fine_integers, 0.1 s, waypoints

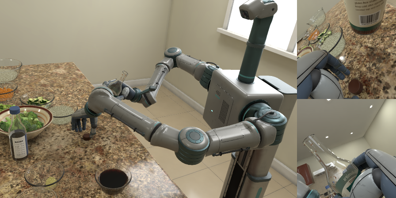R 555 -144 175, 68 73 -1, 61 -56 56, 39, tips 15 18 121, 21 75 123, 4 70 121, -13 71 120, -28 73 107. L 645 -82 38, 0 0 -100, -50 86 0, 46, tips 15 -17 122, 21 -79 123, 4 -78 123, -12 -79 120, -28 -79 107. Camera 700 847 658, -27 -85 -44, -96 25 11
55536,-14367,17530,-16184,-13829,-20895,3942,1531,1801,12149,2102,7533,12281,436,6953,12143,-1260,7087,11963,-2815,7316,10749,64476,-8187,3780,-8207,30319,48,4593,1521,-1723,12207,2101,-7871,12344,406,-7761,12308,-1243,-7868,11977,-2764,-7942,10688

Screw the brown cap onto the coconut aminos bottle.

55475,-14377,17565,-16202,-13898,-20839,2509,1765,5001,11144,2054,5678,11983,465,6288,11906,-1235,6713,11893,-2813,7198,10754,64339,-8270,2137,-8203,30273,2,4059,1531,-2320,12107,2103,-8273,12245,406,-7461,12308,-1243,-7467,11977,-2764,-7642,10788
